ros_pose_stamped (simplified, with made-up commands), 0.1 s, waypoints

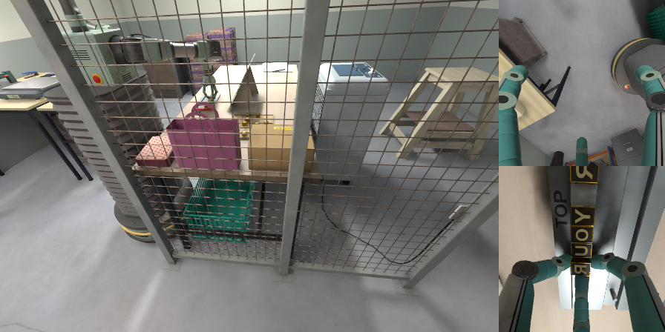R 509 -365 38, 0 0 -100, 43 90 0, 20, tips 0 -22 146, 17 9 145, -11 5 142. L 468 413 270, 0 0 -100, 0 -100 0, 142, tips 0 82 147, 71 -41 147, -71 -41 147. Base. Camera -905 -906 579, 76 16 -63, 17 -98 -5
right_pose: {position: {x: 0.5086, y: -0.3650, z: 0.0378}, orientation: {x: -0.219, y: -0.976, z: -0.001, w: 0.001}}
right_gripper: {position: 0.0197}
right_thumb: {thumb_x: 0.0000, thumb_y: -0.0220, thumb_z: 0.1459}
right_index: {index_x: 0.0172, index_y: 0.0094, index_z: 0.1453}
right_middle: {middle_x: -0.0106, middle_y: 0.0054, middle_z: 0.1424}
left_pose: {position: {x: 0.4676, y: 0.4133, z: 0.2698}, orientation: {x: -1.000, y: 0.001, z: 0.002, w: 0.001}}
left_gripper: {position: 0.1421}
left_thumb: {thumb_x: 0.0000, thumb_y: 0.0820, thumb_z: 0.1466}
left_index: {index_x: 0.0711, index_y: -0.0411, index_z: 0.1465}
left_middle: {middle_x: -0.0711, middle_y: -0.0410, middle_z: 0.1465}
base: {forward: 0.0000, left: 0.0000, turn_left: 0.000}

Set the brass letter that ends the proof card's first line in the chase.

right_pose: {position: {x: 0.5058, y: -0.3644, z: 0.0350}, orientation: {x: -0.218, y: -0.976, z: -0.001, w: 0.001}}
right_gripper: {position: 0.0047}
right_thumb: {thumb_x: 0.0000, thumb_y: -0.0093, thumb_z: 0.1400}
right_index: {index_x: 0.0060, index_y: -0.0008, index_z: 0.1381}
right_middle: {middle_x: -0.0085, middle_y: 0.0026, middle_z: 0.1404}
left_pose: {position: {x: 0.4675, y: 0.4134, z: 0.2698}, orientation: {x: -1.000, y: 0.001, z: 0.001, w: 0.001}}
base: {forward: -0.0003, left: 0.0002, turn_left: 0.000}
